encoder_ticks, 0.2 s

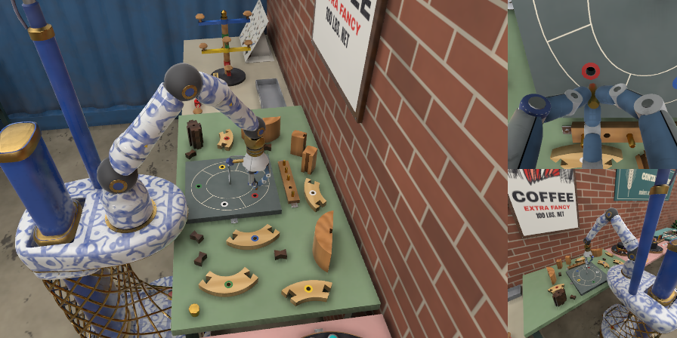R joints -10 36 13 109 -14 36 -28, 477 156 86, 2 0 -100, 50 87 1, 6, tips 0 -10 146, 10 6 146, -10 6 146. Torso joints 584. Base. Camera 366 -856 1068, 8 74 -67, 99 -12 -2
1934,2456,2201,3288,1888,2457,1730,6,0,-10,146,10,6,146,-10,6,146,584,0,0,2048

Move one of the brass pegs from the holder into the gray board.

1928,2477,2193,3301,1881,2428,1738,0,0,4,139,-7,-4,134,7,-3,135,584,0,0,2048
